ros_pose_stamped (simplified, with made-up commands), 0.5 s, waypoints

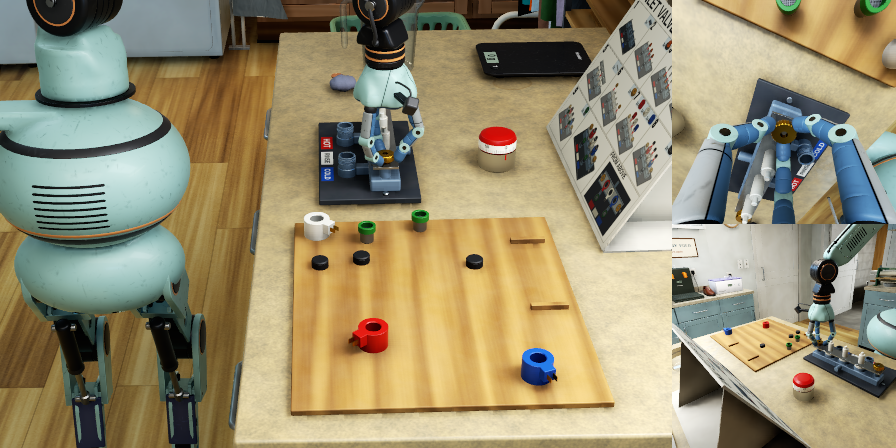R -225 -498 936, 0 -1 -100, 14 99 -1, 23, tips 0 -19 146, 17 9 146, -18 10 146. Base. Camera -1763 -421 1697, 87 0 -50, -1 -100 -2
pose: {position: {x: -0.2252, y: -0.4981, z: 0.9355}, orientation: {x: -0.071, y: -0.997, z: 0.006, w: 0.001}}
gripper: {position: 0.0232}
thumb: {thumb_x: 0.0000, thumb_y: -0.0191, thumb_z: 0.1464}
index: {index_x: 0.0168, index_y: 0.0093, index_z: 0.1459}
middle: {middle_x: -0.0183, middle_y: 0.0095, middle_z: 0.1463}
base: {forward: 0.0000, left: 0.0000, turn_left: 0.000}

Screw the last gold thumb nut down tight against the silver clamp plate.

pose: {position: {x: -0.2233, y: -0.4960, z: 0.9359}, orientation: {x: 0.010, y: -1.000, z: 0.006, w: 0.001}}
gripper: {position: 0.0322}
thumb: {thumb_x: 0.0000, thumb_y: -0.0247, thumb_z: 0.1470}
index: {index_x: 0.0210, index_y: 0.0120, index_z: 0.1464}
middle: {middle_x: -0.0228, middle_y: 0.0124, middle_z: 0.1465}
base: {forward: -0.0001, left: 0.0000, turn_left: 0.000}
